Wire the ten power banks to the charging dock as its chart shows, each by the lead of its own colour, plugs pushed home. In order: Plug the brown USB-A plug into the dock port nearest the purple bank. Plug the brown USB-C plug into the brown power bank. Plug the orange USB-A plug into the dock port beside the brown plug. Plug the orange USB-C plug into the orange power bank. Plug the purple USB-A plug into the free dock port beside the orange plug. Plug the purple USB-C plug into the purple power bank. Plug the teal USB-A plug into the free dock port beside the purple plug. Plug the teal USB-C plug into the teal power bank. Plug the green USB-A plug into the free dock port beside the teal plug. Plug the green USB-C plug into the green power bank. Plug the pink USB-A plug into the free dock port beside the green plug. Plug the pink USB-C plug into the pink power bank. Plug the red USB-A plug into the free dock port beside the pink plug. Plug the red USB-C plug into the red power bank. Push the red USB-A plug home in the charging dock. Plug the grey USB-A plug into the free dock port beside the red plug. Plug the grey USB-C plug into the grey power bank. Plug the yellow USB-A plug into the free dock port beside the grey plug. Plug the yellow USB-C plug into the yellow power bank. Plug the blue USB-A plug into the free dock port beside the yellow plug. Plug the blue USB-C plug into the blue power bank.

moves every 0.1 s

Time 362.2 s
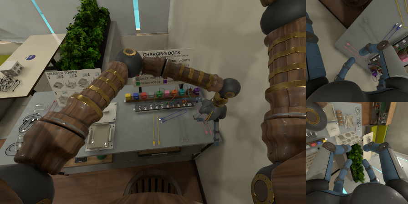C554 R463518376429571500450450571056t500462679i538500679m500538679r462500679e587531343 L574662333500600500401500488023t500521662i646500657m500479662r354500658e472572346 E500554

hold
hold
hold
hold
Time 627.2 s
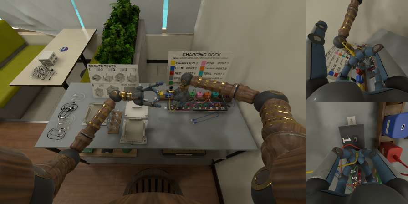C554 R550707393497600500578502562008t500484678i514501679m501512678r488498678e622605322 L508650369600500500500500400000t500508661i616500677m500492661r384500677e392660276 E500554

Rt500508495i484499490m499486491r514502491
Rt500496498i500499496m499502497r499502497
Rt500486500i518499499m499519500r481502500
Rt500480502i524499501m499524502r477502501
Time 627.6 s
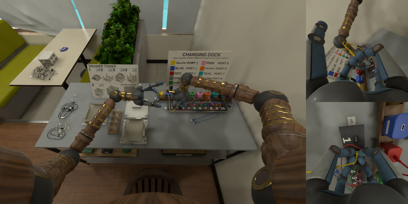C554 R549707393497600500578503563025t500476677i521501677m501520676r480499676e622605322 L508651369600500500500500400000t500508661i616500677m500492661r384500677e392661276 E500554

Rt500482502i524498502m499524503r475501502
R500499499i513499502m499513502r486501502
Rt500497500i504500500m500505500
Rm500501500
hold
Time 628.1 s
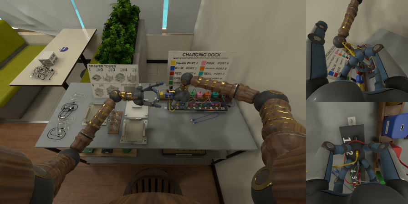C554 R550706393497600500578503563056t500462679i538500678m500538679r462500679e622605322 L508651369600500500500500400000t500508661i616500677m500492661r384500677e392660276 E500554

R500498499
R500494499
R500488499
R499480499
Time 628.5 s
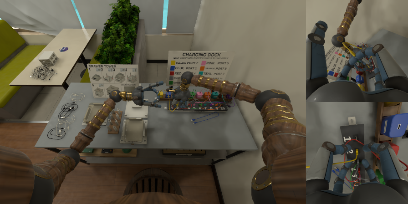C554 R550703393497600500578503562056t500462679i538500678m500538679r462500679e623604322 L508651369600500500500500400000t500508661i616500677m500492661r384500677e392661276 E500554

R499471499e504485504
R500462499e506478505
R501453499 L499500501
R502446499 L500501506
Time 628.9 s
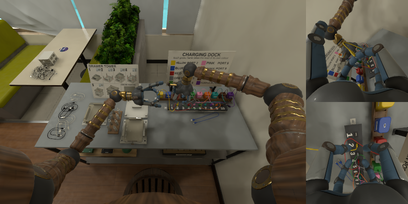C554 R550685393497600501578502563056t500462679i538500678m500538679r462500679e627595323 L508651370600500500500500400000t500508661i616500677m500492661r384500677e392660276 E500554

R504441499e508470503 L500503513
R506438499e507466504 L500504519
R506436500e506467503 L500506523
R505436500e504468503 L500506525
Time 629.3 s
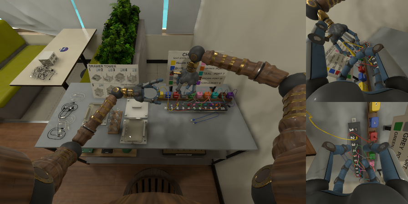C554 R552658393496600501578502563056t500462679i538500678m500538679r462500679e632581323 L508653379600500499499500400000t500508661i616500677m500492661r384500677e393658284 E500554

R505435499e503466503 L499506525
R499439500498498501500e499470505 L500506524
R488445501495495503500e490477511 L500505524
R472455502493492506500e478485520 L500503521
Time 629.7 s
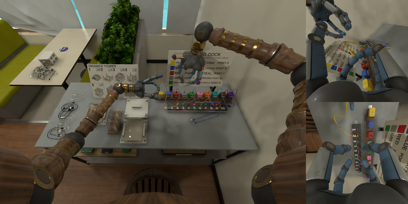C554 R550633394493600497575507566056t500462679i538500678m500538679r462500679e632568324 L508656391600500499499500400000t500508661i616500677m500492661r384500677e395653295 E500554

R456467503494488509500e471496524 L499503515
R444476502498486511500e471503523 L499503507e502496509
R440479499503487512500e476505518
R444486497506489510500
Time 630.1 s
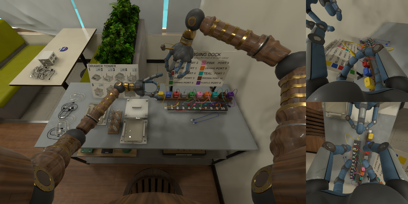C554 R529623394481598493560518578056t500462679i538500678m500538679r462500679e622567332 L509657393600500499499499400000t500508661i616500677m500492661r384500677e396651298 E500554

R453497496508492508500
R465515497506495506500
R478531498503498504500e492523503
R487534499e493521502
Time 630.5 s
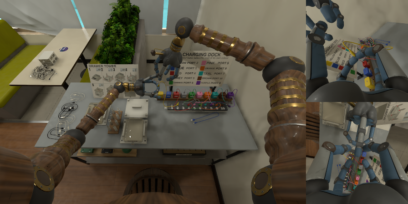C554 R512631394473596498552516584056t500462679i538500678m500538679r462500679e617574335 L509657394600500500500500400000t500508661i616500677m500492661r384500677e396651298 E500554

R492526499e495516501
R496515498
R498505497
hold
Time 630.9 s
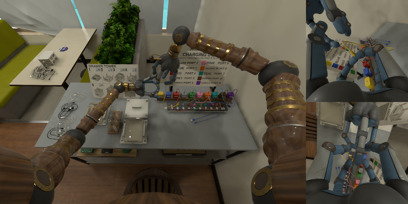C554 R511636394472596498552516584056t500462679i538500678m500538679r462500679e616578335 L509657393600500500500500400000t500508661i616500677m500492661r384500677e396651298 E500554

hold
hold
hold
hold
R499504499t500503500i498500500m500497500r503500500
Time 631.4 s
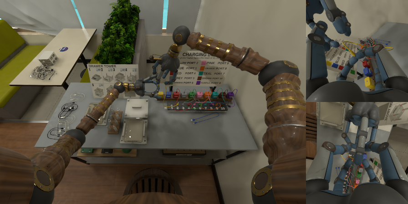C554 R511636394472596499552516584056t500462679i538500678m500538679r462500679e616578335 L509657394600500500500500400000t500508661i616500677m500492661r384500677e396651298 E500554

R497509499t500505500i496500500m500495500r505500500
R496514498r505500500
R495517498500500501500t500505500i496500500m500495500r505500500
R494518498t500505500i496500500m500495500r505500500
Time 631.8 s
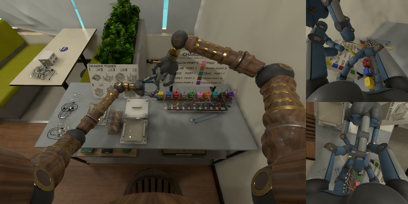C554 R509642394472596498552517584046t500467679i534500678m500533679r467500679e615582335 L509657394600500500500500400000t500508661i616500677m500492661r384500677e396651298 E500554

R494518498t500505500i496500500m500495500r505500500 L500499499
R495515498t500505500i496500500m500495500r506500500e494507502
R497510498t500505500i496500500m500495500r506500500e495504502
R498504499t500505500i496500500m500495500r506500500e497503501
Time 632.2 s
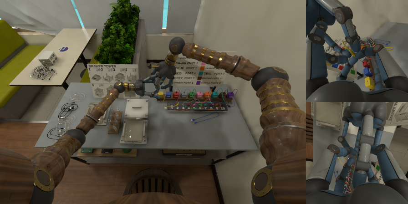C554 R507649394472596498552517584034t500474679i530500679m500527679r473500679e613585335 L509657394600500500500500400000t500508661i616500677m500492661r384500677e396651298 E500554

Rt500505500i496500500m500495500r506500500e497503501
Rt500505500i496500500m500495500r506500500
Rt500505500i496500500m500494500r506500499
Rt500505500i495500500m500494500r506500499
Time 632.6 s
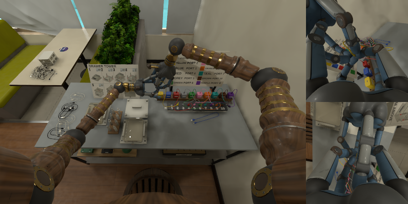C554 R507650394472596498552517584022t500480679i525500679m500522679r480500679e613586335 L509657394600500500500500400000t500508661i616500677m500492661r384500677e396651298 E500554

Rt500505500i495500500m500494499r506500499
Rt500505500i495500500m500494499r505500500
Rt500505500i495500500m500494500r505500500
Rt500505500i495500500m500495500r505500500
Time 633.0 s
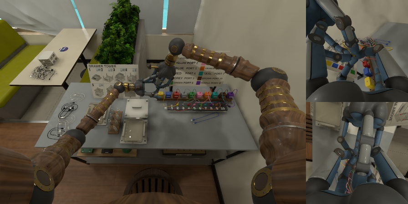C554 R507650394472596498552517584011t500485679i520500679m500516679r485500679e613586335 L509657394600500500500500400000t500508661i616500677m499492661r384500677e396651298 E500554

Rt500505500i495500500m500500499r499500500
Rt500502500i495500500m500501499
Rt500500499i497500500r499500499
Rt500504497i496500497m500492497r507500497
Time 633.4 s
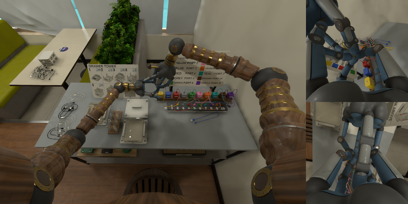C554 R507650394472596498552517584008t500489680i516500680m500516679r485500679e613586335 L509657394600500500500500400000t500508661i616500677m499492661r384500677e396651298 E500554

hold
hold
Ri496500498
Rt500506497i492500496m499490495r510500495 Lt500495496m501509494
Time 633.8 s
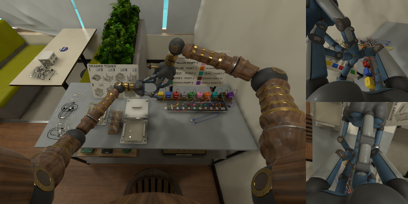C554 R507650394472596498552517584005t500489679i516500679m501514679r487500679e613586335 L509657394600500500500500400000t500508661i616500677m499492661r384500677e396651298 E500554

Rt500508496i490500495m499488494r512500494 L500500499t500500501m500501500
Lt500501500m500499500
Lt500502499m500499499
Lt500502499m500499498
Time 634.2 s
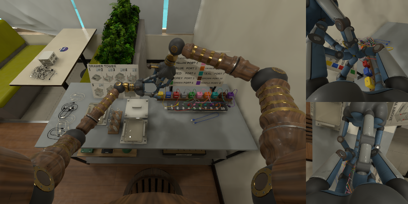C554 R507650394472596498552517584003t500490679i515501678m499513679r487499679e613586335 L508657394600500500500500400000t500510661i616500677m499490662r384500677e396651298 E500554

L500499498t500503500m500498499
Lt500510501i512500493m500490500r488500494
Lt500517502i517500490m500484501r483500491
Lt500521501i517500490m500483501r483500490
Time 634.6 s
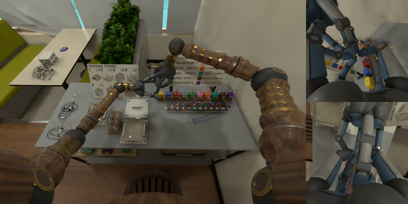C554 R507650394472596498552517584003t500490679i514501678m499512679r487499679e613586335 L508657394600500500500500400018t500520662i625500672m500482661r375500672e396651298 E500554

Lt500511501i516500489m500488502r484500489
Lt500503500i510500493r486500489
Rt500508496i490499495m501489494r513501493 Li510500493r489500492
Rt500509495i489499494m501487493r514501492 L497501499i512500491r494500495
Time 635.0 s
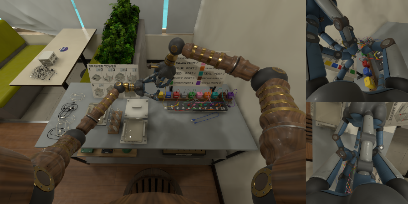C554 R507649394472596498552517584003t500490679i514501678m499512679r487499679e613585335 L509657394600500500500500400041t500531663i632500668m500471663r359500661e396651298 E500554

Ri488499493m501486492r516501491 L493506499i516500487
Rt500510494i487499492m501485491 L487510498i517500486r499500499
Rt500508495i489499494m501487493r514501492 L481511498i514500487
R503499499t500507496i492498495m501490494r512501493 L472510498i506500495
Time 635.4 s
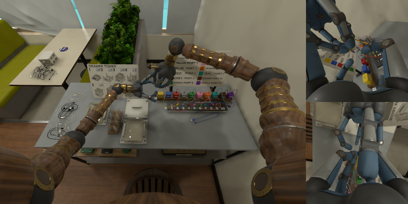C554 R507650394472596498552517584002t500491678i513502678m499512679r487499679e613586335 L503661394600500500500500400040t500530662i650500653m500470663r355500658e395652296 E500554

R506499498 L463507499i497500503e488496497
R512504496498500502500 L455506500e485493499
R521514494496500503500 L447509503i496500504e486491502
R526527495494498504500 L450512504e488491505
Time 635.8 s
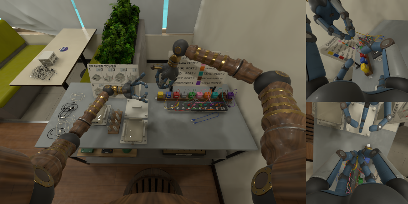C554 R513653393470595496551520583002t500490678i514501677m499512678r487499679e618589332 L484665394600499500500500400040t500530662i648500656m500470663r355500658e390651293 E500554

R526540498493494504500 L458511504e491490508
R519542510496489499500 L473507503
R507534528502483492500t500508495i489499494m501487493r514501492 L488503501
R493523541508478486500t500509494i488499493m501486492r516501491e448482536
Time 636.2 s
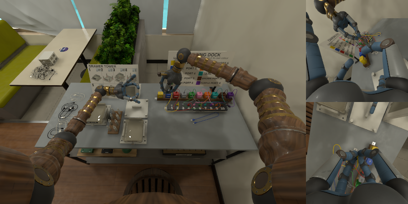C554 R520670398472595486537524589002t500490678i514501677m499512678r487499679e612596333 L471669396600500500500500400040t500530662i646500657m500470663r355500658e386649294 E500554

R482510547513477482500t500510495i487499493e438473539
R480506543514481483500t500510495e442476531
R484510531511486487500
R492518518508492492500m502485491
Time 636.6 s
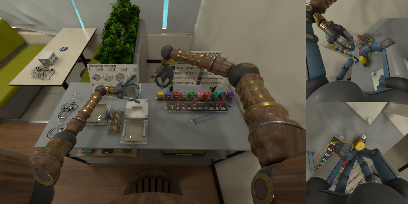C554 R515676415497600496513504599001t500491679i513502677m498512678r487500679e592587345 L472669396600499500500500400040t500530662i646500658m500470663r355500658e387649294 E500554

R498525507505497496500
R501525501
R500519499
R500510499t500507496i492498495m502490494r512500493
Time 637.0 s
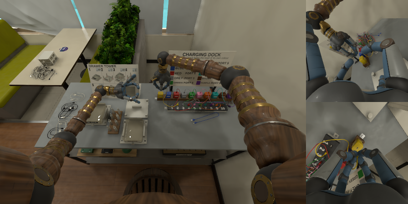C554 R514686418500600499511501599001t500491679i513502677m498512678r487500679e586592345 L471668396600500500500500400040t500530662i646500658m500470663r355500658e387649294 E500554

hold
hold
hold
R501500499
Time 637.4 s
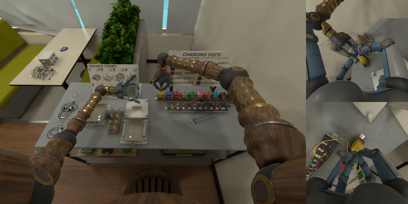C554 R514687418500600500511500599002t500491679i514502677m499512678r487499679e586592345 L471668396600500500500500400040t500530662i646500658m500470663r355500658e387649294 E500554

hold
hold
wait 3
R502498499 L502499498
hold
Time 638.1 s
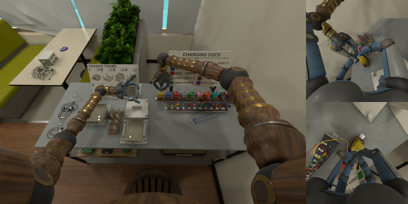C554 R514687418500600500511500599002t500491679i514502677m499512678r487499679e586592345 L472668396600500500500500400040t500530662i646500658m500470663r355500658e387649294 E500554

L502499499
hold
hold
R501506497501500502500
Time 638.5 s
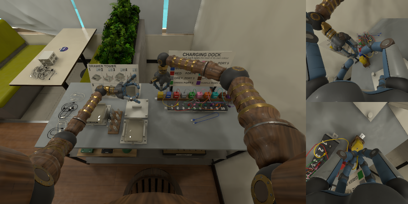C554 R514687418500600500511500599002t500491679i514502677m499512678r487499679e586592345 L472668396600500500500500400040t500530662i646500658m500470663r355500658e387649294 E500554

R502512496503501504500e508508495
R503515495507502506500
R503512495510501508500
R503509496507500506500
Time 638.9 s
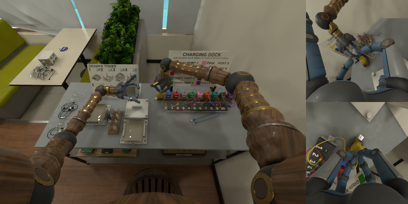C554 R515692417494600507513494599002t500491679i514502677m499512678r487499679e595597341 L472669396600500500500500400040t500530662i646500658m500470663r355500658e387649294 E500554

R502505497t500508495i489498494m501487493r514501492
R501502498t500507496i491498496m501489495r512501494
R501501498
R502501498499500499500
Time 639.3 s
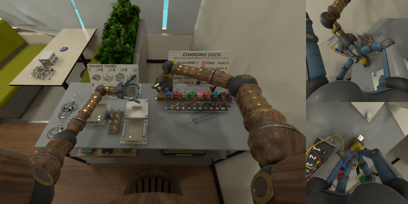C554 R515694417490599511513490599002t500491679i514502678m499512679r487500679e597599340 L472669396600500500500500400040t500530662i646500658m500470663r355500658e387649294 E500554

R502501498498500498500t500508495i490498494m502488492r514500492
R500501500495500496500t500509494i488498493m501486491r516500491
R499501502492499494500t500510494i487498493m501485491r517500490
R498502503491499493500r517501490
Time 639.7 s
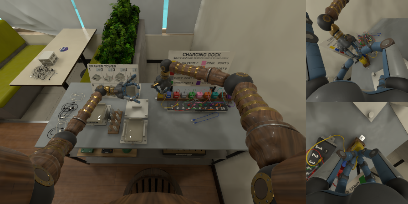C554 R515695417495600505512496599001t500491678i513502677m498511678r487499679e590597343 L472668396600500500500500400040t500530662i646500658m500470663r355500658e387649294 E500554

R497503502492500493500
R498504501495500494500m502486492
R499504500497500495500
R500504499
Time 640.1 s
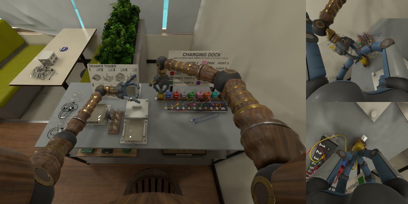C554 R515695418503600497511503599001t500491678i513502677m498511678r488498679e580596346 L472669396600500500500500400040t500530662i646500658m500470663r355500658e387649294 E500554

hold
hold
hold
hold
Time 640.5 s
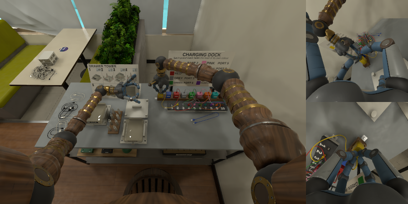C554 R514695418505600496511504599001t500491678i513502677m498511678r488498679e579596346 L472669396600500500500500400040t500530662i646500658m500470663r355500658e387649294 E500554

R501504498500500501500
R501506498
R501507498
R501508498
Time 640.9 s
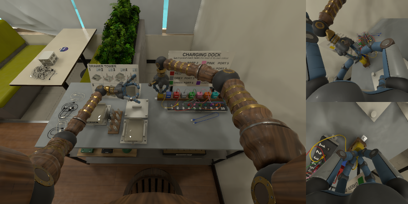C554 R514695418504600496511503599001t500491678i513502677m498511678r488498679e579596346 L472668396600500500500500400040t500530662i646500658m500470663r355500658e387649295 E500554

R501509498
hold
hold
R502503498
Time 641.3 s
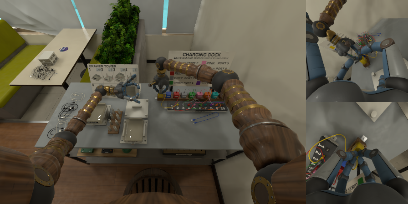C554 R514696418504600496511504599001t500491678i513502677m498511678r488498679e579597346 L472669396600500500500500400040t500530662i646500658m500470663r355500658e387649295 E500554

R502501498e495498502
R501500498
R501500498
hold
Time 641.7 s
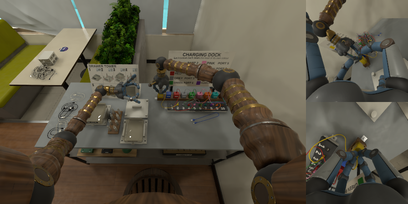C554 R514696418504600496511504599001t500491678i513502678m498511678r488498679e579596346 L472669396600500500500500400040t500530662i646500658m500470663r355500658e387649294 E500554

hold
Rt500506496i491498494m502489493r512502492 L502500492498500505500t500495501m500505500
Rt500492499i504498498m502504498r497502497 L504503485496500511500
R501499498t500481501i519498501m502521501r479502501 L507507475493499518500t500495500m500505500
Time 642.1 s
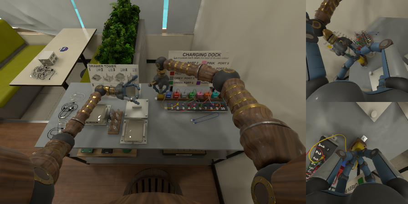C554 R514696418504600496511504599003t500490678i514502677m498512678r487498678e579596346 L473670393600507500500497400034t500527663i646500658m500473663r355500658e384649291 E500554

R501497499t500471503i524498502m502523501r477502501 L512509468490499524500e470490484
R501491499t500478502i521499503m501523502r476501502 L520510464488499528500t500496497i499500501m500507496r502500502e466479495
R501486499t500489500i511500501r483500500 L528510464488499530500t500498500i500500499m500502500r499500500
R502479499m500506501r489500500 L538509468490499530500t500498499i499500501m500504498r501500501
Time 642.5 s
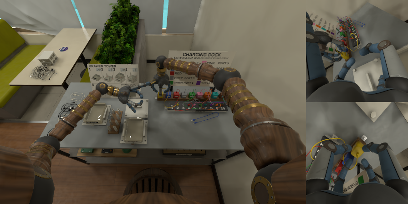C554 R514693418504600496511504599054t500462680i537500679m500536679r463500679e580594346 L481676379589545497507481402024t500523661i645500658m500479661r355500658e371642287 E500554

R502472499r498500500 L545507472491499529500t500500502i501500499m500499502r499500499
R501465498r502500500 L550505475493499527500t500498499i502500498m500503498r501500500e511468553
R501461496r504500500 L551503479496498524500t500495497i498500502m500508495r502500502e534490547
R501457493e507478503 L551502483497498521500t500500501i503500497m500499501r496500496e547501542
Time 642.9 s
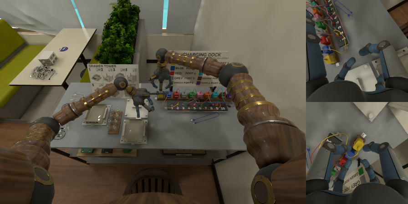C554 R514679417504600496511503599056t500462679i538500679m500538679r461500678e585587347 L500680368564576493518476405020t500520661i643500660m500481660r359500662e375631306 E500554

R501453490e508476503 L550501486498498518500t500501502r495500496e549493545
R500451489e508476502 L550500488499498517500i503500497e549483547
R501450487e509477501 L550500490500498515500i501500499e554480546
R501448487499499501500e510477500 L550499491500499514500e558479542
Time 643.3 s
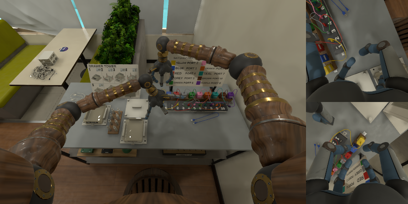C554 R514658413504600497511503599056t500462679i538500679m500538679r462500678e591576347 L521681363542590492527479406023t500521663i646500658m500478663r354500658e396625325 E500554

R502448487499497503500e513477498 L550499492501499514500e563478537
R504448486499495505500e517480495 L551498494502498513500e567478531
R506448485500493507500e521483493 L551498494502498512500e569478525
R506448485500491509500e523485491 L551498494502498512500e572478519
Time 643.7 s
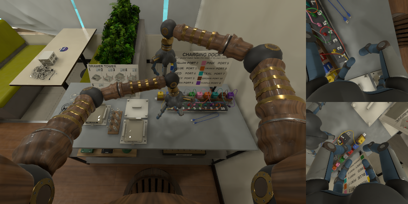C554 R515638408498600497506503600056t500462679i538500679m500538679r462500678e600566344 L540681361525596493532485406024t500521663i646500657m500478663r354500658e425615339 E500554

R507449485500490510500e522488490 L552497496503498511500e573479512
R507448485500490510500e521489490 L551498497504498510500e573480505
R507446484501489510500e521489489 L549502497504498510500e573481498
R506443484502489511500e520490488 L544507497503498509500e568486491
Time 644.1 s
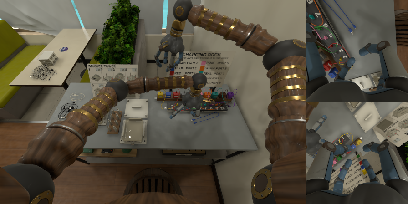C554 R518616402484599497490501600056t500462679i538500679m500538679r462500678e611560338 L561681360508600497537494407024t500521663i646500658m500478663r354500658e457606342 E500554

R507439483502488512500e520491488 L530518497503499506500e550496488
R507437482503488512500e518491488 L515530498502500503500e529506488
R506436483504488512500e517492488 L503538500e514514489
R506436483504488512500e514493489 L498539501e507516490
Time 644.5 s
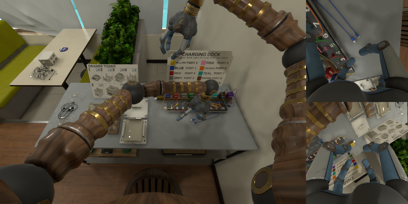C554 R521586394466594499471491595056t500462679i538500679m500538679r462500678e620555333 L573693360499600499538500408024t500521663i646500658m500478663r354500657e473607337 E500554

R507436483504488512500e514493489 L496531500
R508437482505488512500e511494491 L497519499
R508437482506488513500e508494493 L498508499
R508437482506489513500e507496494
